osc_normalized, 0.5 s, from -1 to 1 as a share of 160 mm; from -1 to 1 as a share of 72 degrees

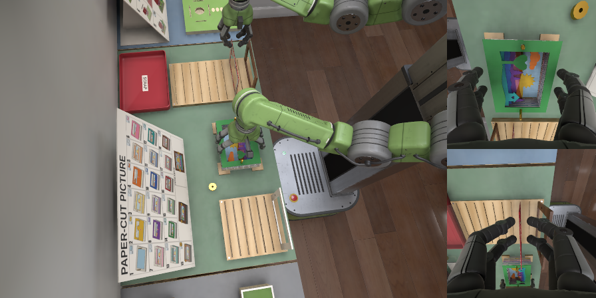R 458 -325 163, 0 0 -100, -100 -1 0, 19, tips 19 -18 146, 18 17 147, -18 17 146, -18 -17 147. L 482 19 72, 1 -1 -100, 100 0 1, 124, tips 18 68 147, 18 -73 146, -18 -72 146, -18 70 147. Base. Camera 621 342 941, -9 -34 -94, -99 13 5

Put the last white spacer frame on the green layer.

[0.000, 0.000, 0.000, 0.000, 0.000, 0.000, 0.70, 0.000, 0.000, 0.000, 0.000, 0.000, 0.000, 0.000, 0.000, 0.000, 0.000, 0.000, 0.000, -0.146, 0.384, 0.414, 0.000, 0.004, 0.000, -0.51, 0.000, -0.039, 0.002, 0.000, 0.104, 0.001, 0.000, 0.098, 0.001, 0.000, -0.104, 0.003, 0.000, 0.000, 0.000]
